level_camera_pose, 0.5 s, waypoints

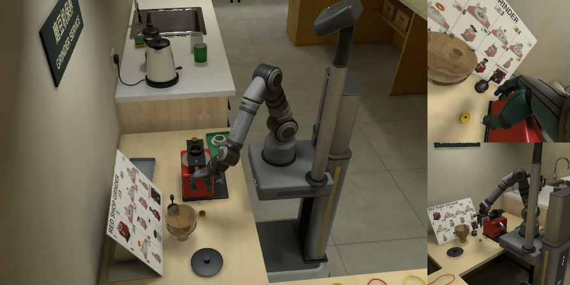R -63 1102 1097, -1 100 0, -95 -1 32, 42, tips 13 12 105, 20 67 106, 5 66 105. Base. Camera 1252, -1 62 78, 100 1 0
R484776524499600500405499532042t500500500i500500500m500500500 B500500500

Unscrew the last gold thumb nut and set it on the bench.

R483749534500600500433500574043 B501500500
